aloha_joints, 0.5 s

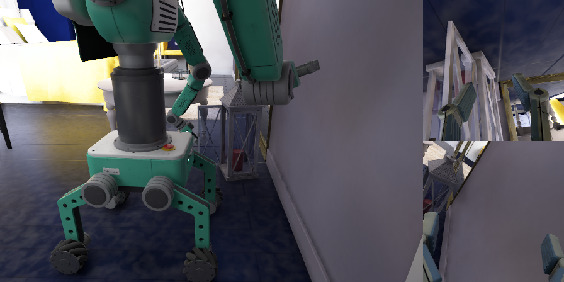R joints 110 55 26 120 65 -42 -19, 429 -178 651, 32 95 -7, 87 -26 42, 116. L joints 29 37 6 62 -31 75 19, 114 622 152, 66 14 -74, -21 98 -1, 50. Torso joints 15. Base. Camera 301 -839 741, -7 93 -37, 100 8 1
[0.512, 0.646, 0.106, 1.088, -0.532, 1.313, 0.340, 0.43, 1.920, 0.956, 0.461, 2.099, 1.143, -0.737, -0.333, 1.00, 0.015, 0.000, 0.000, 0.000]

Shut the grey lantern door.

[0.674, 0.570, 0.168, 1.339, -0.386, 1.330, 0.170, 0.43, 1.920, 0.957, 0.461, 2.100, 1.143, -0.737, -0.333, 1.00, 0.015, 0.000, 0.000, 0.000]
